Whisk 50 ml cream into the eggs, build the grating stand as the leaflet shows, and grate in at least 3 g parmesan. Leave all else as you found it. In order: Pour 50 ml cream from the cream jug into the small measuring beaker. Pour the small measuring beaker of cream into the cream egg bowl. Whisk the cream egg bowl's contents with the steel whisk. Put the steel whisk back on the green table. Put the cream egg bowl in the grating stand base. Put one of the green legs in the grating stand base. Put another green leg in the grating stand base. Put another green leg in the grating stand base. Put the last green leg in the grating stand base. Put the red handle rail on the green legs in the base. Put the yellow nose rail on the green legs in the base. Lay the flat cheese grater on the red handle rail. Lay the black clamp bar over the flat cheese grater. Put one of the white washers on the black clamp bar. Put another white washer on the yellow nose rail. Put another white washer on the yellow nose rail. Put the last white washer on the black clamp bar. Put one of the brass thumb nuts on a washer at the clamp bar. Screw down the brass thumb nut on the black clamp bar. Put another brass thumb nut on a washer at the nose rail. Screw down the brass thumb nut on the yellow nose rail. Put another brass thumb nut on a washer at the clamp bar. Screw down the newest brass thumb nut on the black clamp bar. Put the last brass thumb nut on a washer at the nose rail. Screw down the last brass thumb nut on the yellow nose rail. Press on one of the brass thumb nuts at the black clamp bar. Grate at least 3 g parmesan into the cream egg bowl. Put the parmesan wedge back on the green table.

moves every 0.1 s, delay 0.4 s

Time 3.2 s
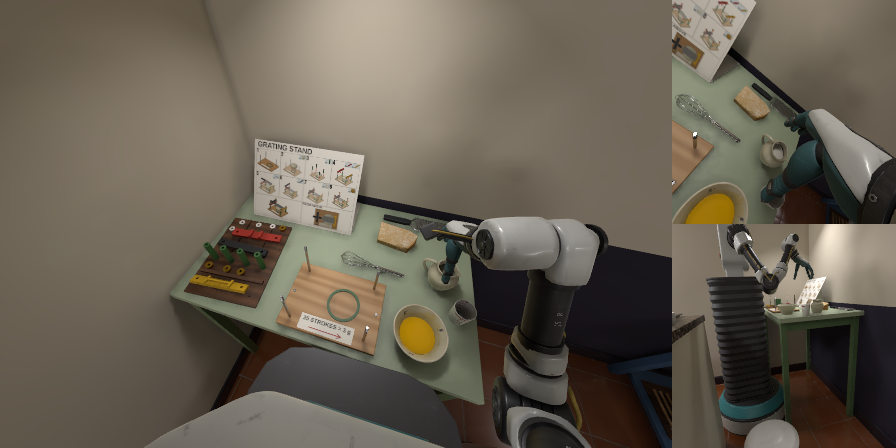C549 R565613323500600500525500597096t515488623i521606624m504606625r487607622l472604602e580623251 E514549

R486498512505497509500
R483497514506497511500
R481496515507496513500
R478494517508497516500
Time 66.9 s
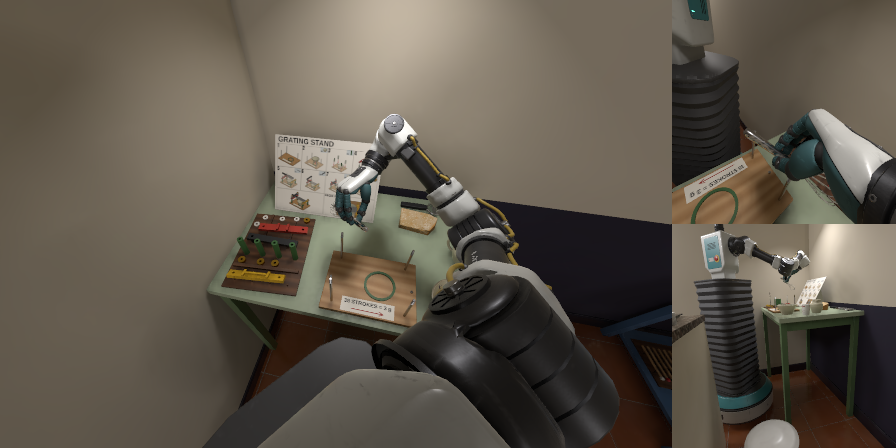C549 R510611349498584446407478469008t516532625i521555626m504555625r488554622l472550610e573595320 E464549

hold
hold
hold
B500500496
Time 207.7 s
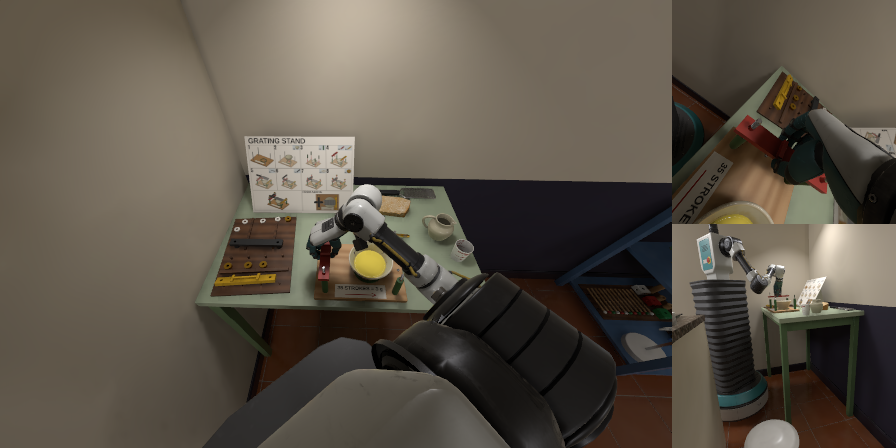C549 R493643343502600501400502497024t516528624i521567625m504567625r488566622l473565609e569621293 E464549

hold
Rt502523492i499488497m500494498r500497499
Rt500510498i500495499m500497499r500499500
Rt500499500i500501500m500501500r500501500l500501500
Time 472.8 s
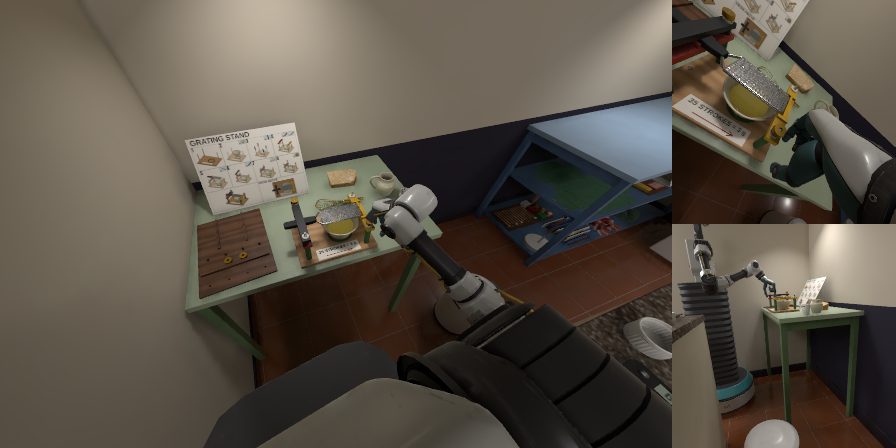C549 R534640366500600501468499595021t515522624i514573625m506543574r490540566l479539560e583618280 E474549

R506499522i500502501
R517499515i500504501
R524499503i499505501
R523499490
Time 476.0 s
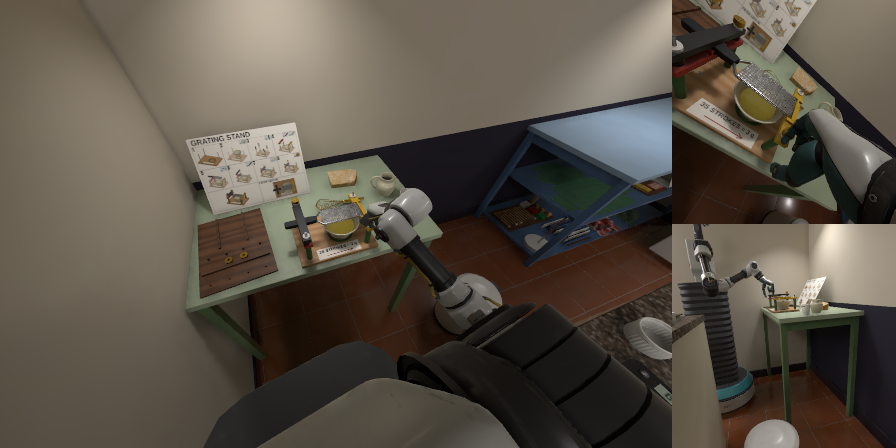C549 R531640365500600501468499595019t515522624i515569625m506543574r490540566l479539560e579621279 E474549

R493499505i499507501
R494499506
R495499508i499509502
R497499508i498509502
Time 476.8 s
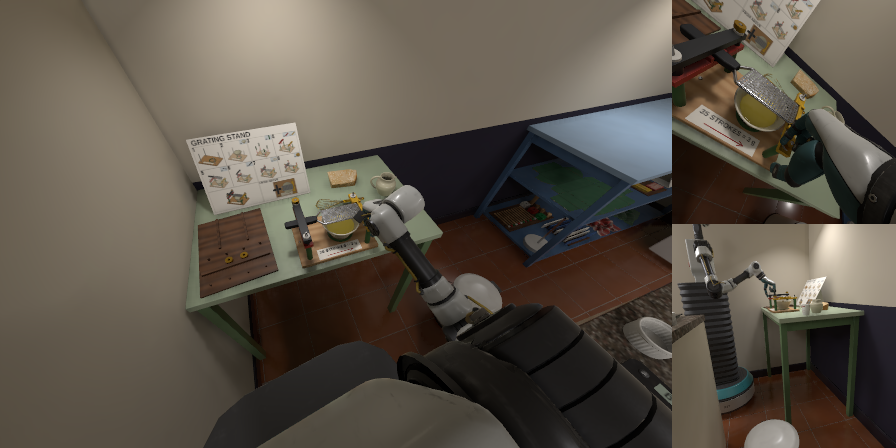C549 R528640368500600500468499595020t515522624i516570626m506543574r490540566l479539560e571625281 E474549

R504499505i499499499
R504499504i499497499
R504498503i500496499
R505498502i500496500
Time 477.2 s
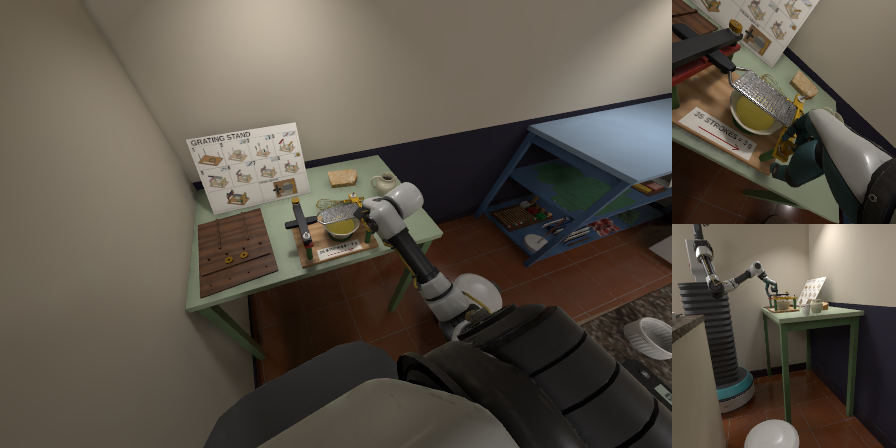C549 R528640371500600500467499595023t515522624i515578626m506543574r490540566l479539560e570625283 E474549

R505499501i500495500
R506499499i500494500
R506499498i501494499
R506498497i501493499
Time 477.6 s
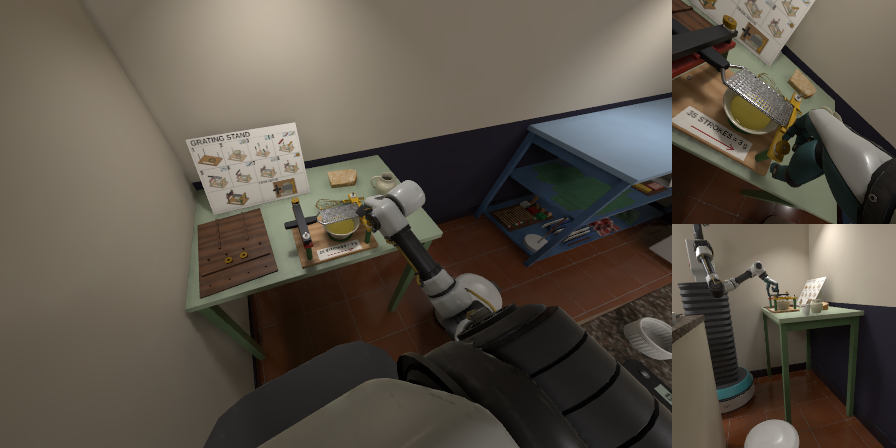C549 R530640373500600501468499595023t515522624i514576626m506543574r490540566l479539560e573623284 E474549

R505498496
R505498494i501492499
R504499493i501491499
R503499492
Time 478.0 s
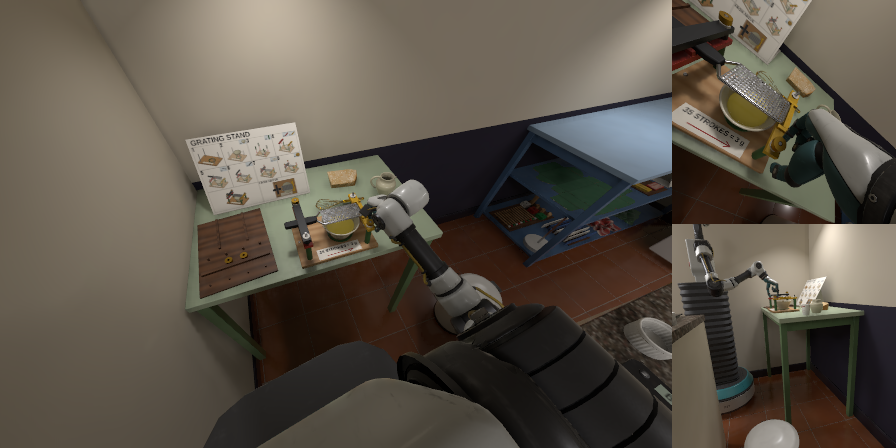C549 R532640373500600501468499595022t515522624i514575626m506543574r490540566l479539560e575621284 E474549

R501498491i501490499
R499498491
R497498491i502491499
R497499491i502494499
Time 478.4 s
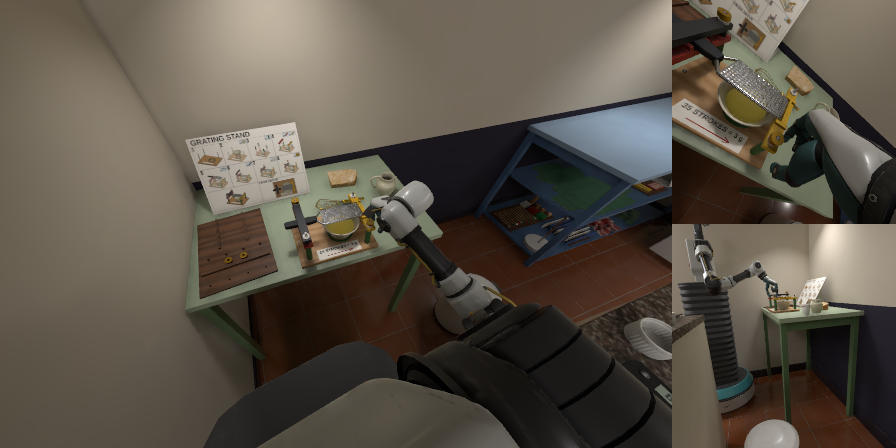C549 R534640371500600501468499595022t515522624i514574626m506543574r490540566l479539560e580619283 E474549

R496499492
R494499493i501499499
R494499494i500502500
R494499495i499505501
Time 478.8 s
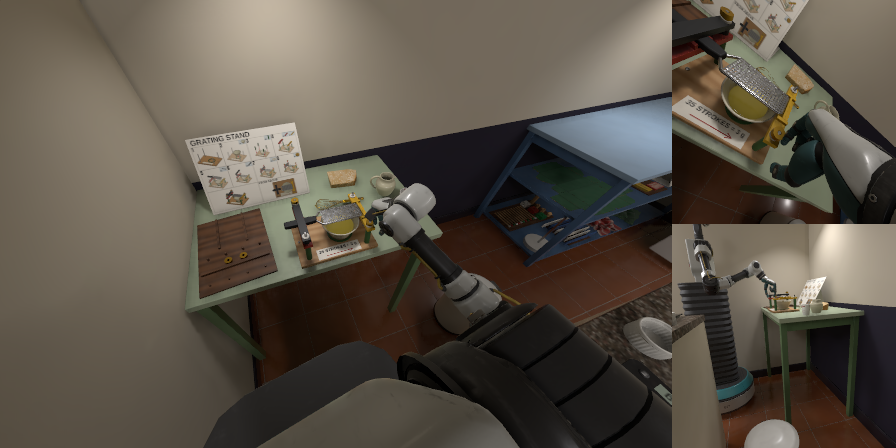C549 R535640369500600501468499595018t515522624i515567625m506543574r490540566l479539560e583618281 E474549

R494499496i499506501
R492498497
R491498498i499506501
R490499500i499506501
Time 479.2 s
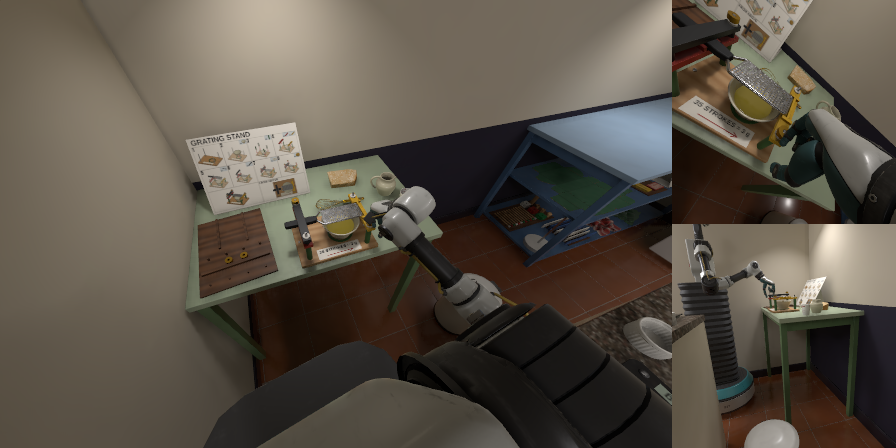C549 R534640366500600501468499595018t515522624i516566624m506543574r490540566l479539560e583619280 E474549

R491499501i499506501
R492500503i499506501
R493499504i500507501
R493499505
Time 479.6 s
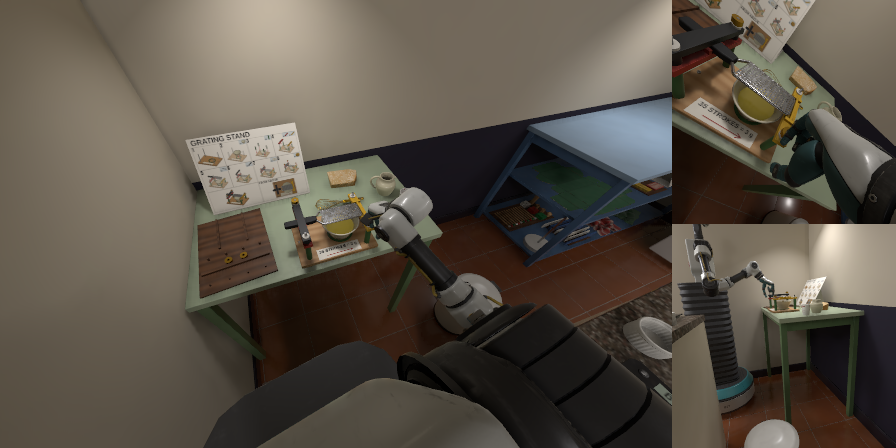C549 R531640365500600501468499595019t515522624i515569625m506543574r490540566l479539560e578622279 E474549

R494499506i499509501
R495499508
R496499508i499510501
R497499509i498511501
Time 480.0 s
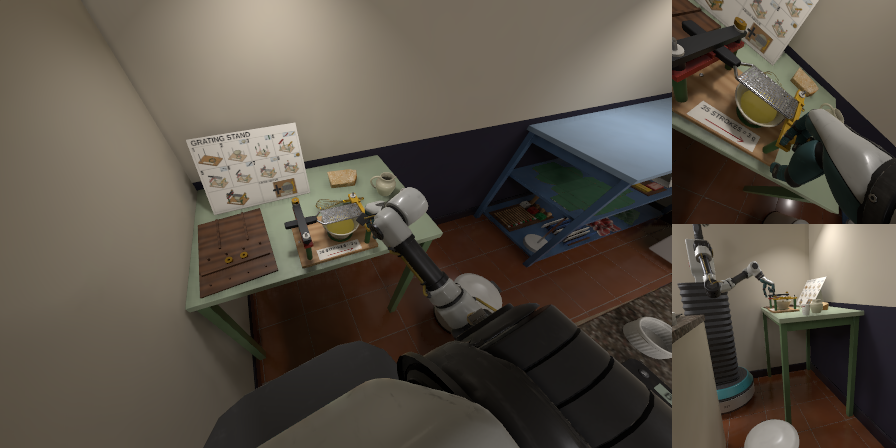C549 R529640366500600500468500595019t515522624i516568625m506543574r490540566l479539560e575624280 E474549

R499499510i498513501
R500499509
R501499507i497514501
Ri497516501
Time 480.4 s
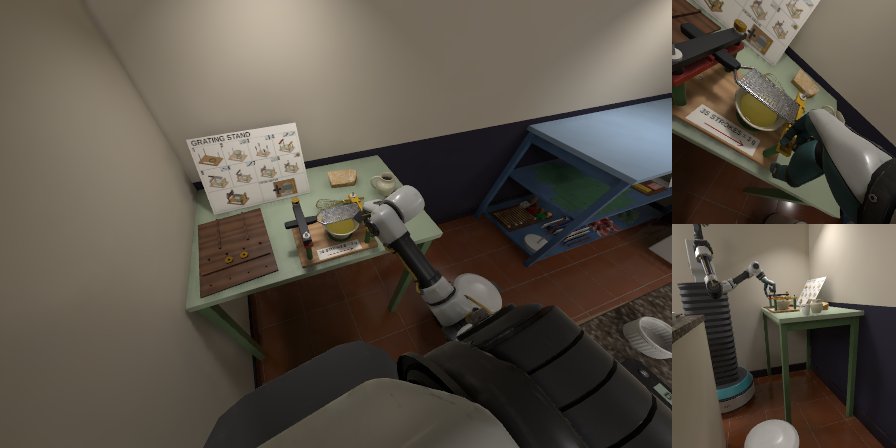C549 R528640368499600500467500595018t515522624i516567625m506543574r490540566l479539560e571625281 E474549

Ri496517501
R500499501500500500500i496518501
Ri495519501
Ri495520501
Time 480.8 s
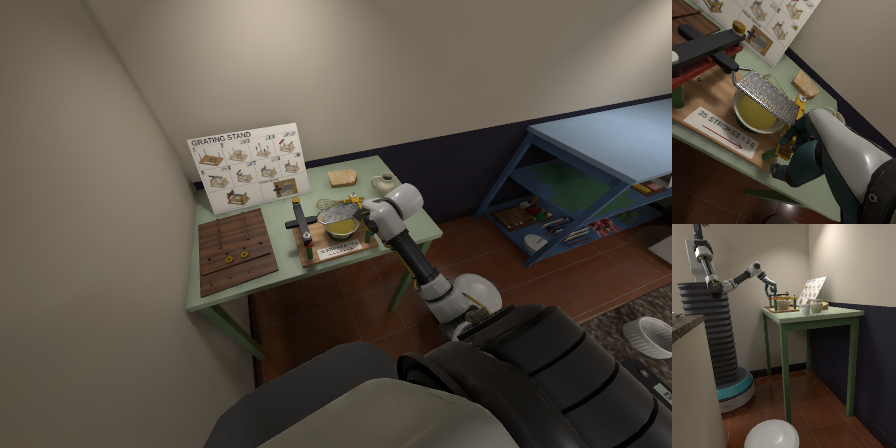C549 R528640370499600500467500594018t515522624i517566625m506543574r490540566l479539560e570625283 E474549

R500499502500501499500
Ri501495500
Ri502488500
Ri503487500
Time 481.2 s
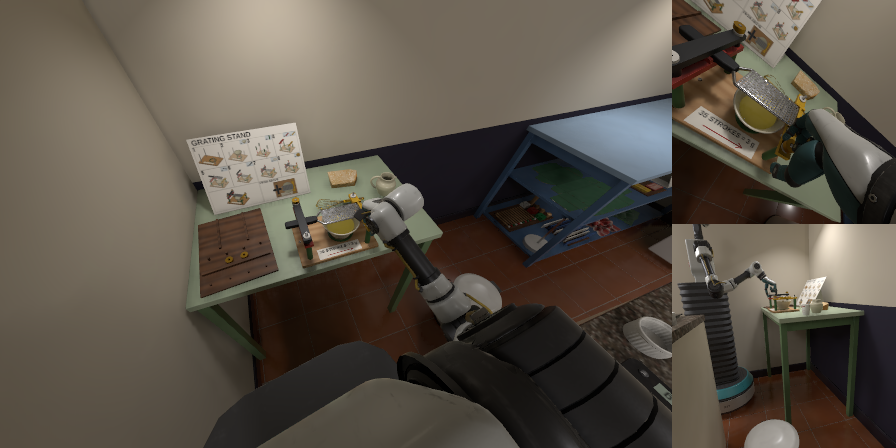C549 R528640369499600500467500594026t515522624i513582626m506543574r490540566l479539560e571625282 E474549

Ri502490499
Rt500498500i501494499
R498489499500498500500i500496499
R494474500500495500500
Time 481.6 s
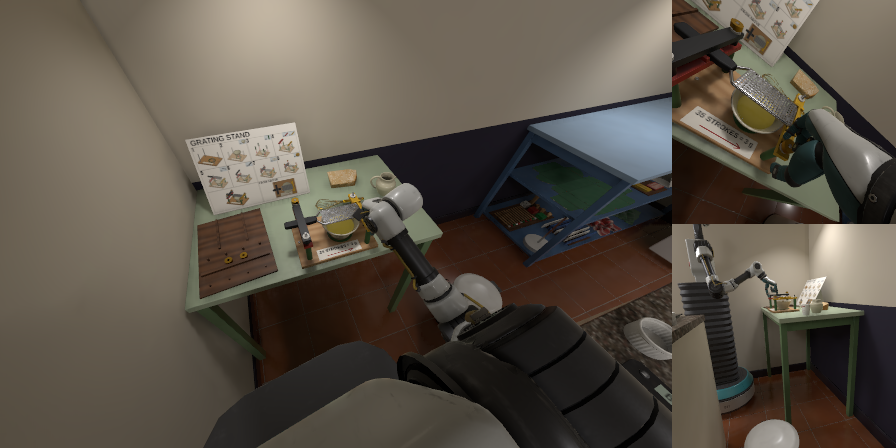C549 R528640369500600500467500595024t515522624i514578626m506543574r490540566l479539560e569625282 E474549

R482466502501489500500
R469471504501484500500i500500501
R460480504500480500500i500501500
R460485505500479501500i500501500
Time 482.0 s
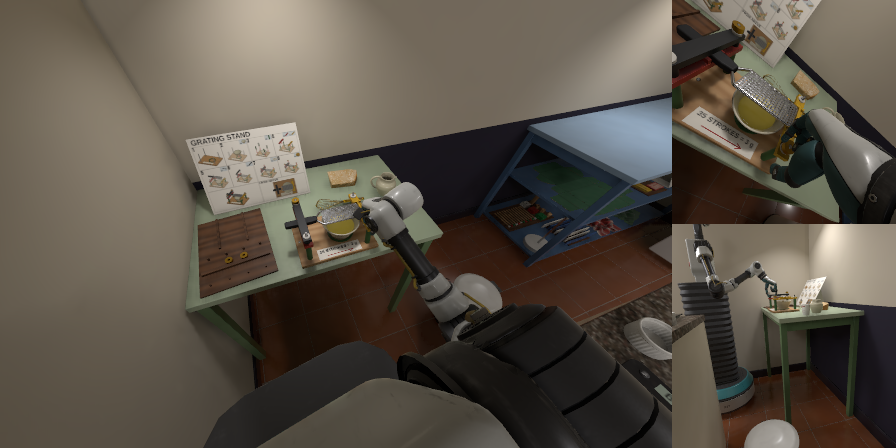C549 R527638369500600500466500594023t515520624i515573625m506543574r490540566l479539560e570625282 E474549

R471489504500483501500
R485494502
hold
R500499498501500500500
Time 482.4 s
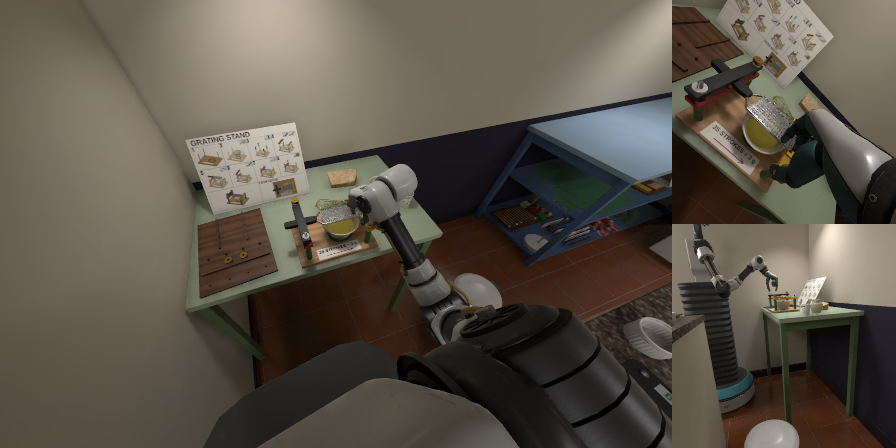C549 R515628371500600501445499583023t515520624i515572625m506543574r490540566l479539560e557625292 E474549

hold
hold
B500500502
B500500511
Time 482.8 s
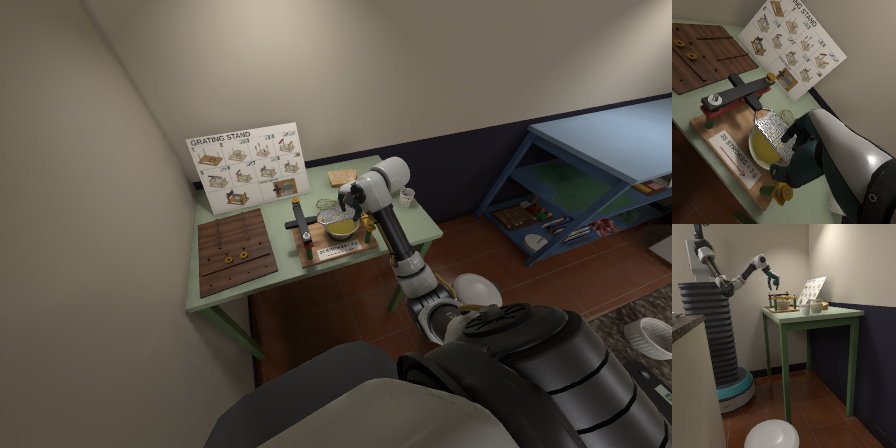C549 R511627372499600501438499578023t515520624i515573625m506543574r490540566l479539560e554624294 E474549

B500500526
B501500543
B501500557
B501500566
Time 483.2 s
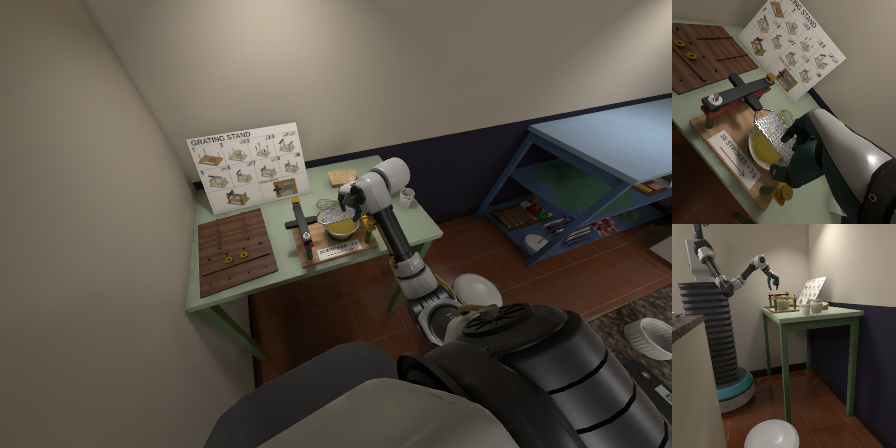C549 R511627372499600501438498578023t515520624i515573625m506543574r490540566l479539560e554624294 E474549

B501501571
B501501568
B501500561
B500500547
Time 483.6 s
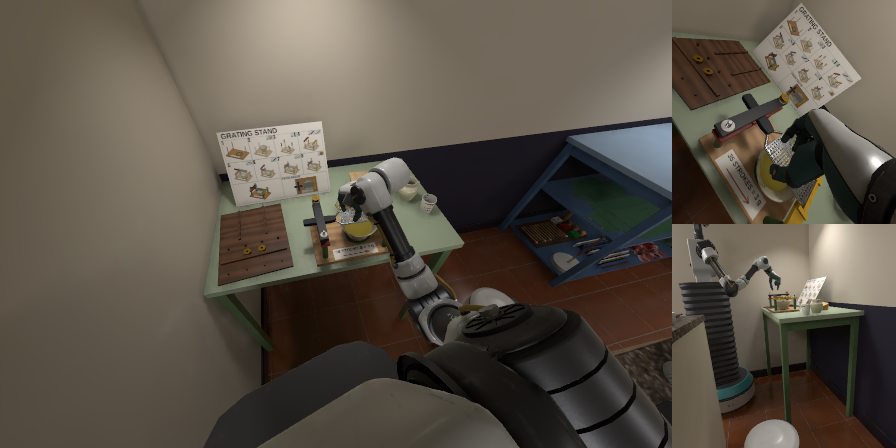C549 R511627372499600501438498578023t515520624i515573625m506543574r490540566l479539560e555624292 E474549

B500500531
hold
hold
hold
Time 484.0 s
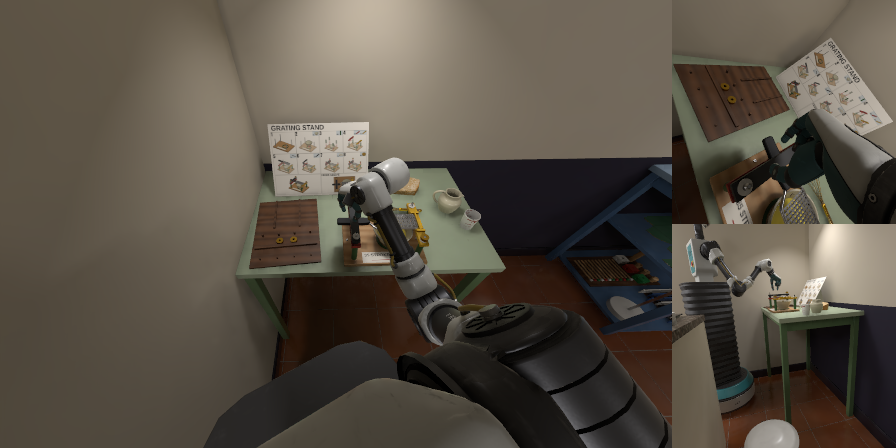C549 R511627372499600501438498578023t515520624i515573625m506543574r490540566l479539560e554624293 E474549

hold
hold
R497499499500499500500
R488503500500493500500
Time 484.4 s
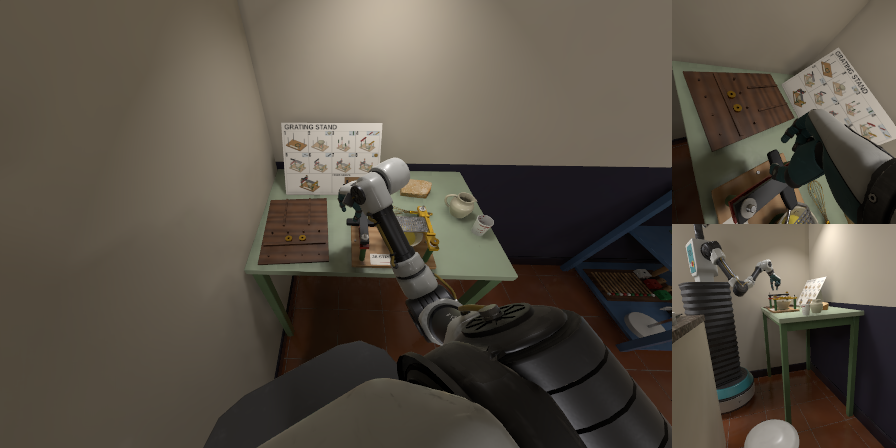C549 R511627372499600501438498578023t515520624i515573625m506543574r490540566l479539560e554624294 E474549

R478508501500486500500
R465514503500482500500
R457518504500480500500
R451521505500480500500
R450522505500481500500
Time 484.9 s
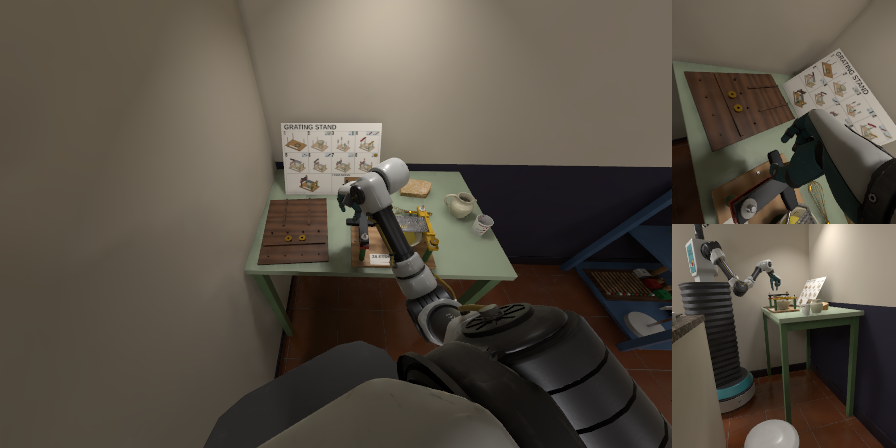C549 R509628372499600501434498575023t515520624i515573625m506543574r490540566l479539560e550625294 E474549

R449523505500482500500
R449524504500482500500
R450525504501481500500
R451526504501481500500
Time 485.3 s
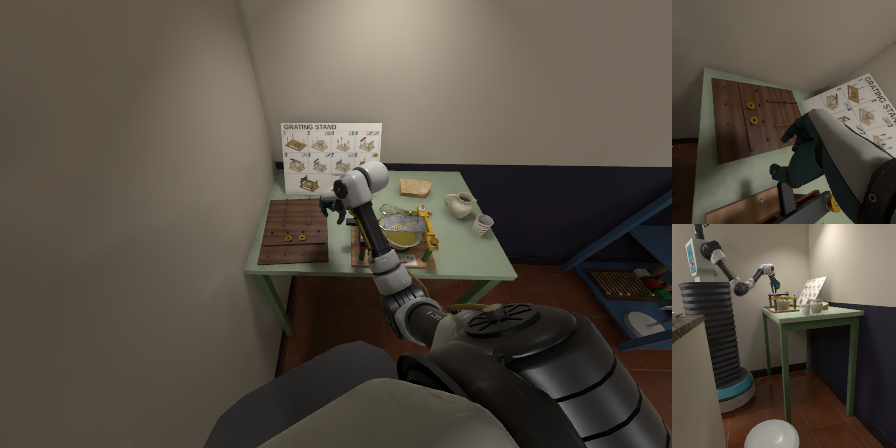C549 R496634373499600500419499559023t515520624i515573625m506543574r490540566l479539560e538625295 E474549

R452526505501481500500
R455527505501481500500
R462527504501481500500
R470527502501482500500
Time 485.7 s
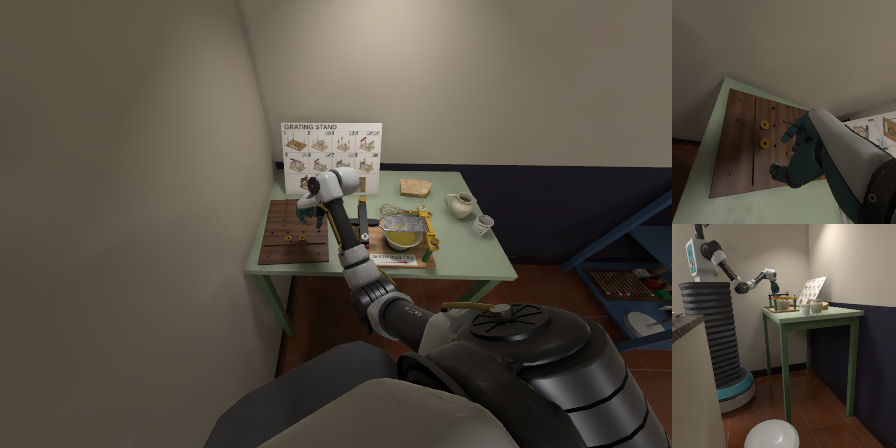C549 R477644375499600500407499538023t515520624i515573625m506543574r490540566l479539560e522621297 E474549

R482518500500488500500
hold
hold
R501497498501500500500
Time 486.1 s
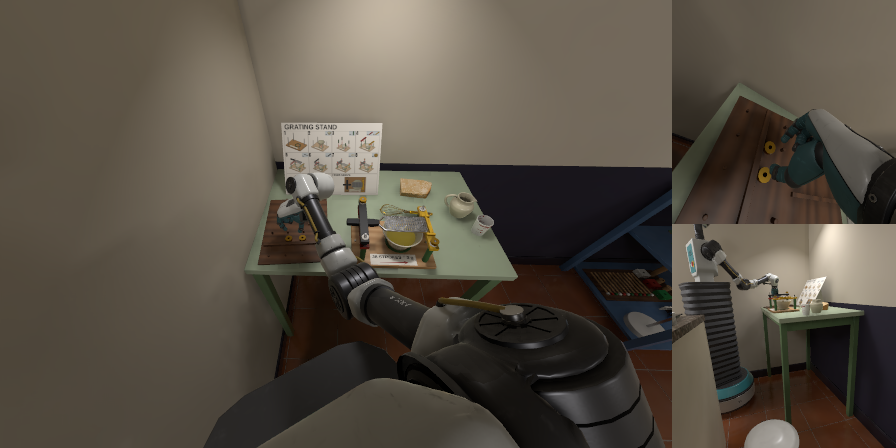C549 R461655378500600500401500513023t515520624i515573625m506543574r490540566l479539560e511613303 E474549

R500498499
hold
hold
hold
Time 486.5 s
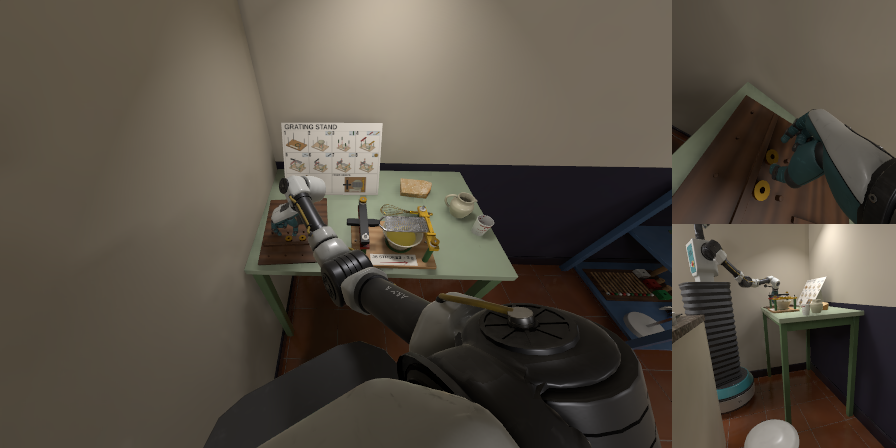C549 R456660378500600500400500502023t515520624i515573625m506543574r490540566l479539560e508609306 E474549

R501506498
R501514498
R501519498
R500516499
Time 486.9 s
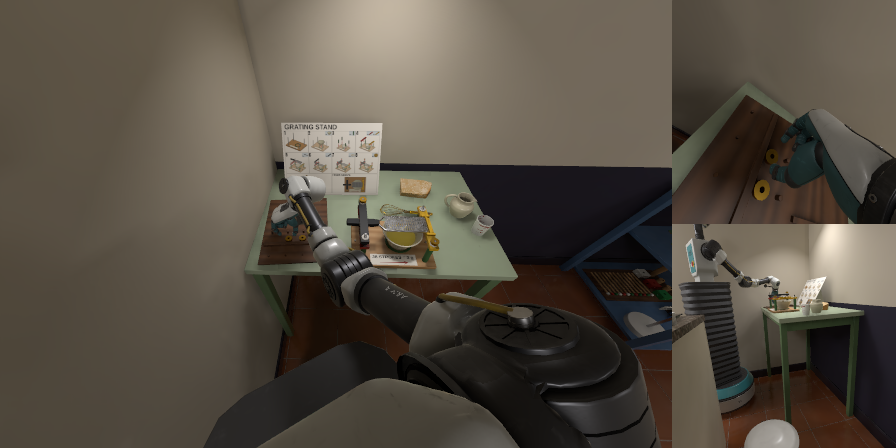C549 R456660378500600500400500502023t515520624i515573625m506543574r490540566l479539560e507609306 E474549

R500509499
hold
R500499498
hold
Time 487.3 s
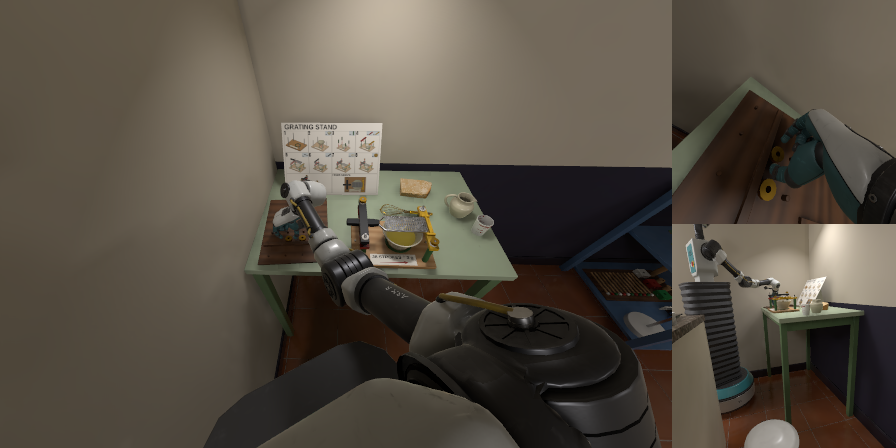C549 R456666378500600500400500502023t515520624i515573625m506543574r490540566l479539560e508608307 E474549

hold
hold
Rt500505500i500496500
hold
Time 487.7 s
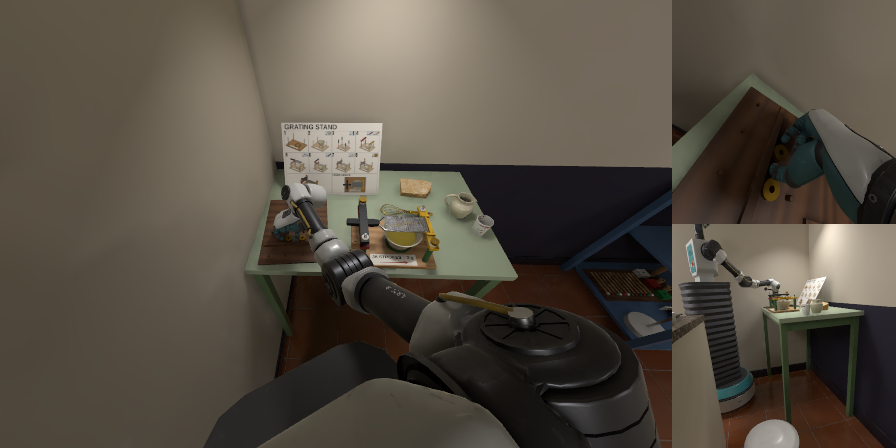C549 R456667378500600500400500502023t515520624i515573625m506543574r490540566l479539560e508609307 E474549

Rt500505500i500496500
Rt500504500i500496500
Rt500504500i500496500
Rt500504500i500496500
Rt500504500i500496500
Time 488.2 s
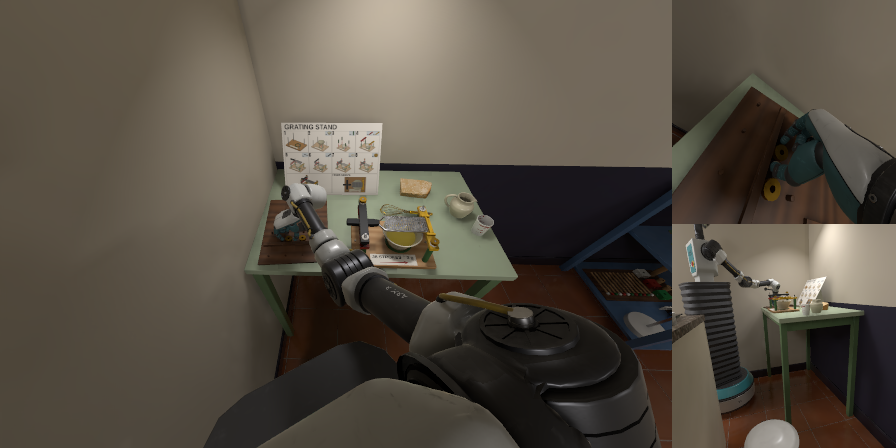C549 R456667378500600500400500502018t515524624i516570625m506543574r490540566l479539560e508609307 E474549

Rt500502500i500496500
Rt500503499i500497499
Rt501508498i501493498m500500498r500501498l500501498
Rt501512497i501490497m500500497r500500497l501500497
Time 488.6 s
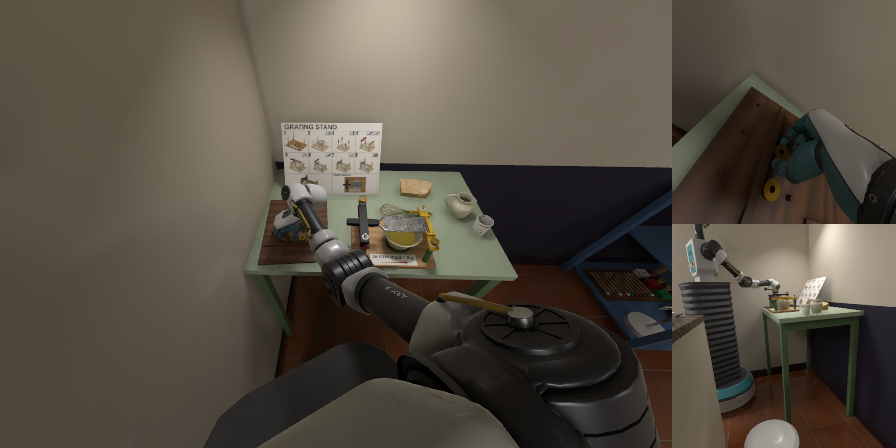C549 R456667378500600500400500502012t515528624i516566625m506543574r490540566l479539560e508609307 E474549

Rt501511497m500500497l501500497
Rt501511497i501489497m500500497r500500497l501501497
Rt501511497m500500497r500500497l501500497
Rm500500497r500500497l500500498
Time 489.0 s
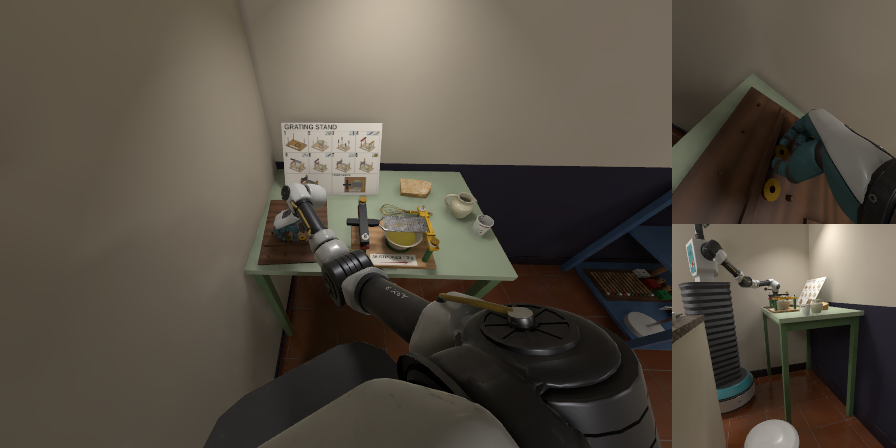C549 R456667378500600500400500502010t515529624i516565625m506543573r490540565l479539559e508609307 E474549

Rm500500497r500500497l500500498
R499493499
R499483499m500500497r500501497l500501498
R505472497500499500500
